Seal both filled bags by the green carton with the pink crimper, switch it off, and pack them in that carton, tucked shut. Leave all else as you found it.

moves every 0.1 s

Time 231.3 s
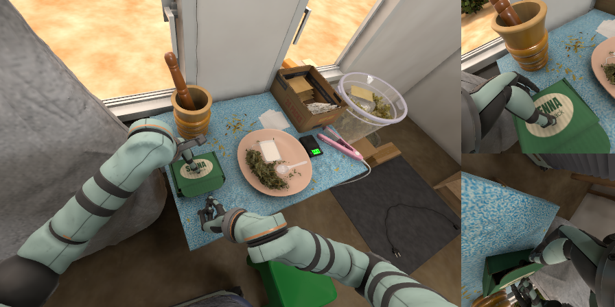C558 R505618285474544586439562450000t512534605i514542605m505537560e594606244 L493618313550585486534465412039t513497605i513427605m505463561e434597243 E483530

R501498497515493493500t500503499i500501500 L500498499
R501498497515494493500m500500501
R501498497515494493500m500500502
R501497498514493493500
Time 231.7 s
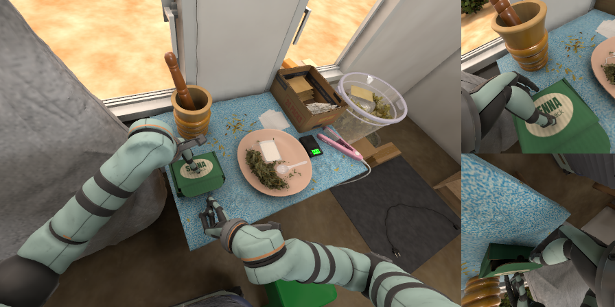C558 R505617284469526591452578461000t512533605i514542605m505537561e596605243 L493618313550585486534465412040t512497605i513425605m505464563e434597243 E483530

R500497498512494494500
R500498498507497497500
R500499499502499499500
hold
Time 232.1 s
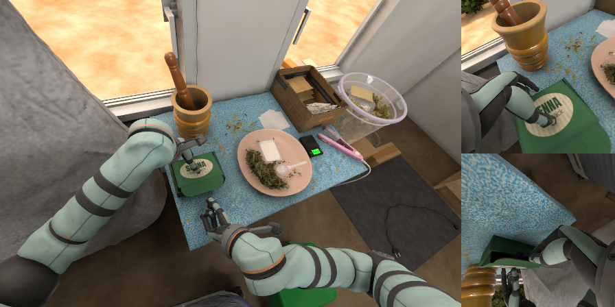C558 R505616284465517592458585468000t512533605i514542605m505537562e597604244 L493618313550585486534465412040t512497605i513425605m505464563e434597243 E483530

hold
hold
Lt500500499
hold
